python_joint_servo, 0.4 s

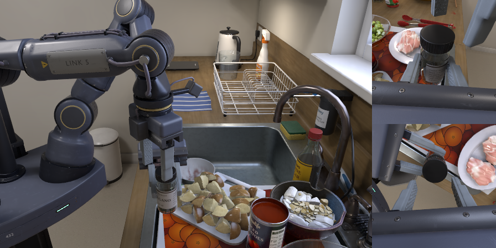R joints -54 61 -29 39 9 96 133, 488 152 389, 0 0 -100, 99 -12 0, 58. L joints 51 19 40 129 107 29 17, 491 173 317, 75 -57 -34, -61 -79 -1, 41. Torso joints 533. Camera 877 -165 735, -62 64 -45, 72 70 0
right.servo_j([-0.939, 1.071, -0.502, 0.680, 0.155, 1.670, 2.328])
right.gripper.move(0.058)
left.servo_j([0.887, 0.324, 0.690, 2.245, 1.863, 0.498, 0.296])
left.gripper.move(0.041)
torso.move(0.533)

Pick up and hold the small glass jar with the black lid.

right.servo_j([-0.948, 1.082, -0.523, 0.736, 0.177, 1.605, 2.459])
left.servo_j([0.865, 0.344, 0.696, 2.251, 1.848, 0.498, 0.294])
left.gripper.move(0.031)
